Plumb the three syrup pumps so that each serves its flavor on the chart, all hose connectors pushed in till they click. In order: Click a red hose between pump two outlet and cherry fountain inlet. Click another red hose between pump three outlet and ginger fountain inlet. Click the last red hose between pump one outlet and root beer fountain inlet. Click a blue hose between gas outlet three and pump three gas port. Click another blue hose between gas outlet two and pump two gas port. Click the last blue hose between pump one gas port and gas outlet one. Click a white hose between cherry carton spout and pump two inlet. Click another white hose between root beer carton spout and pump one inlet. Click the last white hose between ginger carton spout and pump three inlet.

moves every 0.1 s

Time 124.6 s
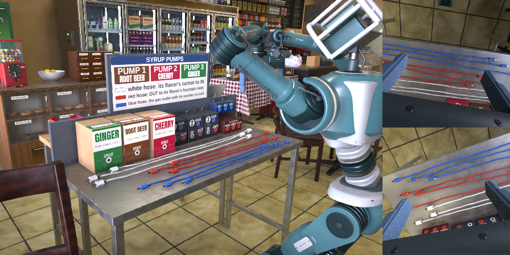C516 R594550597501600500421500439110e666507614 L561547538501600500421501439110e527505472

hold
R500497500 L500497500
R500491500e500491500 L500491500e500491500
R500485500e500484500 L500485500e500484500
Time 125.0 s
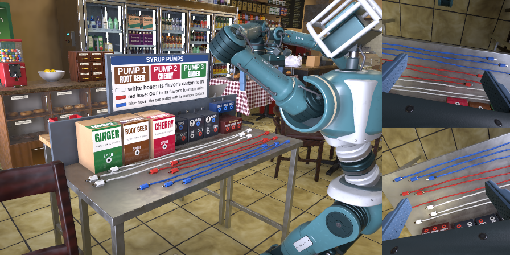C516 R594547597501600500421500439110e666506613 L561545538501600500421501439110e527504472

R500485500e500484501 L500485500e499484500
R500492500e500491501 L500492500e499491500
hold
hold
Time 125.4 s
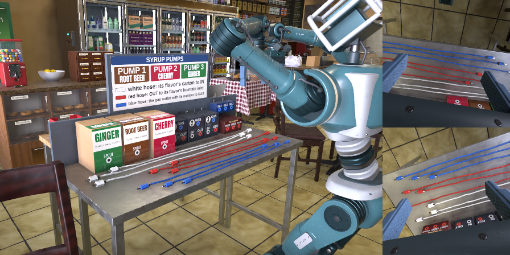C516 R594544597501600500421500439110e666501614 L561542538501600500421501439110e527499472

hold
hold
B501499500
B507495503
B518487508
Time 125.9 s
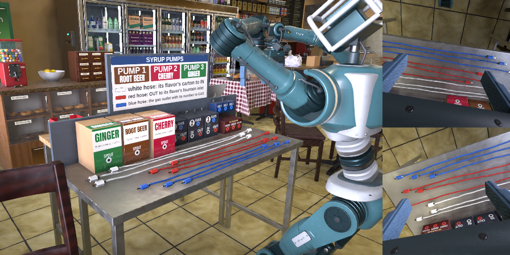C516 R593543598500600500421500438110e666501615 L560541539501600500421501438110e527500473

B530479512
B538474515
B541472516
R500500500 B540472516
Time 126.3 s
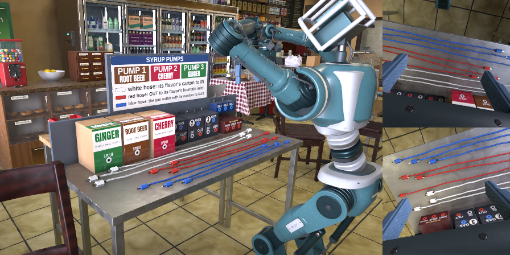C516 R588544616501600500424500435110e660501634 L557542556501600500424501435110e527499487

B535475515
B528481512
B516489507
hold
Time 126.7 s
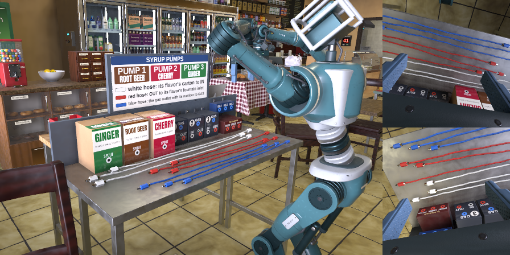C516 R584544628501600499426500433110e655501650 L555542567501600500426500432110e527499498

hold
hold
hold
hold
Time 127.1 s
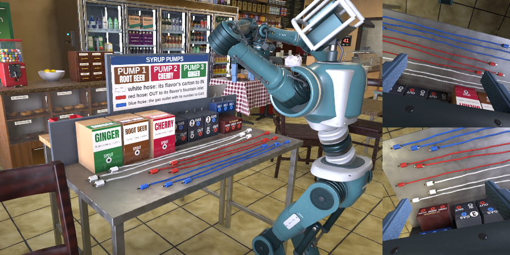C516 R584544627501600500426500433110e655501649 L556542565501600500426501433110e527499497

hold
hold
R500500501501503500460 L499500500500497501460
R501500502503506500460 L496500500500494503460
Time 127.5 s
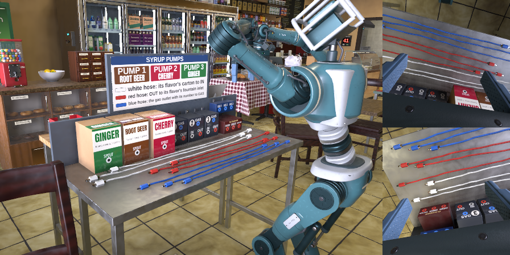C516 R584544627501600501424501435105e655501649 L555542566500600500428500430105e527499497

R504500504505510500460 L490500498500490505460
R508500507506514500460 L483500495501486506460
R510502510507516500460 L478502494501484507460
R511505511507517499460 L474505493500484508460
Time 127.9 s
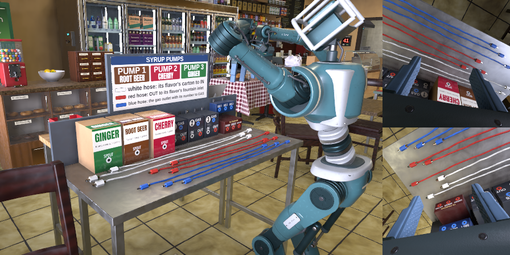C516 R587544630502600509414506450073e657499649 L549542564492600500442495419073e528500495

R513514512507517499460 L472514493500484508460e499505490
R514523513508517500466 L471522493501483508466
R513525511508517500500e507499501 L474524494501483508500
R511523509507517499500e503498499 L478524494501484508500
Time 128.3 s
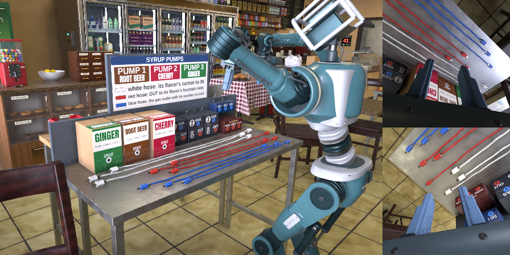C516 R593554635507598521403511478033e661499649 L536551560479598496468489406033e526503491

R510525509507517499500 L478528494501483508500
R510529510508517500500 L476533493500483507500
R511533510508517500500 L475536493500483507500
R512535510507517500500 L474537493501483508500e494510501
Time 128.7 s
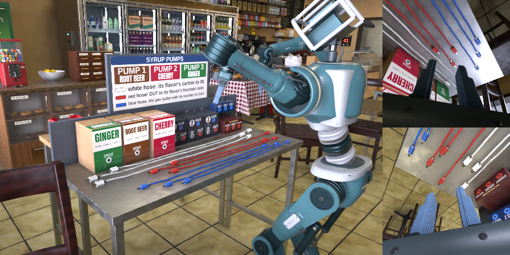C516 R598567640514595529401513505030e660500650 L525566557470595490495487401030e524508490

R513536510507516500500 L475537493501484508500e494511502
R513536511507516499500 L475537493501484508500e490520504
R512537510507517499500 L475537493501483508500e489522505
R512536510508517500500 L474537493501483508500e489525506
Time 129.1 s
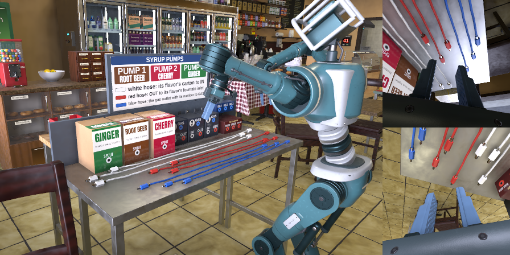C516 R604583644523591535406512531030e657504652 L514583554462591482521489403030e520515492

R513536510508517500500 L475537493501484507500e490524506
R513535509507517500500 L476537493501484507500e491525507
R511532508507517500500 L478533493501483508500e493520509
R510528508507516500500e488518504 L481529494500484508500
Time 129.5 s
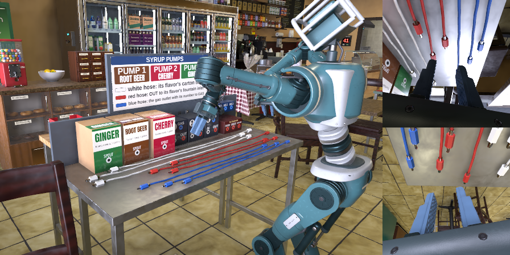C516 R609597648533587538417507555030e651510653 L504598550458586472546493411030e516525495

R511531508507515500500e491525509 L480532494501486506500e496517510
R513537509506513500500e496534512 L478538494501489505500e494524506
R513542510505511500500e499541513 L476541493501490504500e495528506
R512543510504510500500e501544512 L477541494501491504500e496526507
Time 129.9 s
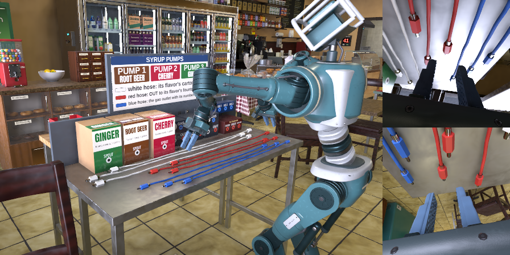C516 R615614652540583538429502570030e649524658 L494614547457583465561498421030e514535499

R510535507504508500500e501534508 L483532495500493504500e497519507
R507523504503506500500 L490520498500496503500
R504510502 L495509499501498501500
R501503501
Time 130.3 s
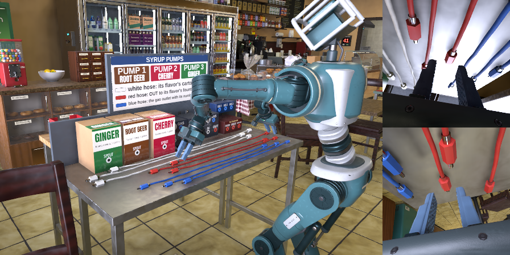C516 R617623654543582538434500575030e649534660 L490622546457582462566500425030e513540502

L500500500500500500500
hold
R500501500500500500494 L500501499500500500494
R504505502 L498505494
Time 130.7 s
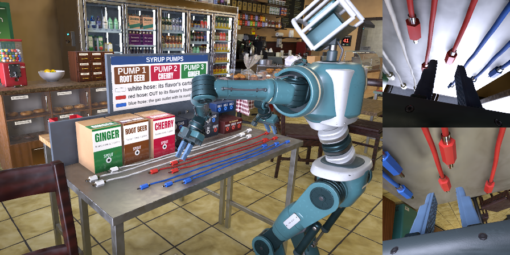C516 R617623654543582538434500575025e649534660 L490623546457582462566500425025e513540501

R508511505500501500500e509512504 L495511488e500507490
R512518509e513520506 L491519485e501513487
R513522511e512518505 L489524485
R510519509e511515504 L489520488
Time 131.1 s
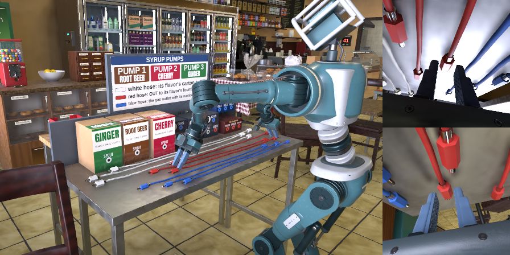C516 R622631658544582538435500576024e653540662 L486631539457582462566500425024e513545497

R507513505e509512503 L492514493
R504506503 L497507497
hold
hold
hold
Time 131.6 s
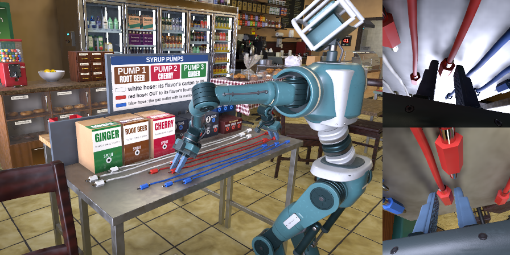C516 R624633659543582538435500576024e655543662 L485634538457582462566500424024e513546497

R500500500500500500476 L500500500500500500476
hold
hold
hold
